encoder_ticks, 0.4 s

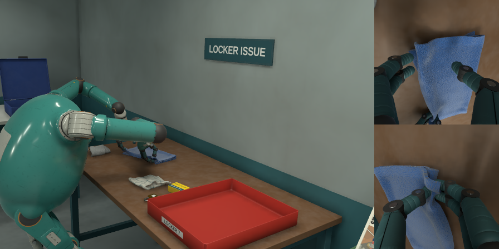R joints 97 33 -75 99 54 -82 -98, 535 24 821, 42 6 -91, -90 -10 -42, 1, tips 0 -15 145, 12 2 145, -12 4 147. L joints 111 77 -97 120 -106 65 81, 503 237 859, 30 5 -95, 94 12 31, 61, tips 0 34 146, 12 -45 146, -12 -45 146. Torso joints 417. Base. Camera -395 -1654 1472, 55 80 -23, 83 -56 3
3150,2429,1191,3175,2665,1116,934,1,0,-15,145,12,2,145,-12,4,147,3311,2923,943,3418,840,2793,2965,61,0,34,146,12,-45,146,-12,-45,146,417,0,0,2048

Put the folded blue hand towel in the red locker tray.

3148,2428,1190,3174,2665,1117,933,0,0,16,127,12,-20,132,-12,-21,132,3344,2917,937,3382,940,2810,2902,51,0,34,146,12,-34,146,-12,-33,147,418,0,0,2048
